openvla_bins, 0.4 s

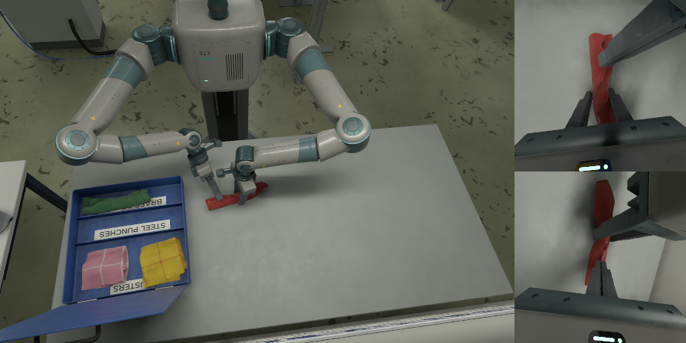R -147 95 1211, 33 80 50, 28 43 -86, 1. L -69 99 1234, -13 54 83, -39 -80 46, 41. Base. Camera 2045, 4 -45 -89

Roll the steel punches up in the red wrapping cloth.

128 128 128 128 128 128 0 128 128 128 128 128 128 64 128 128 128
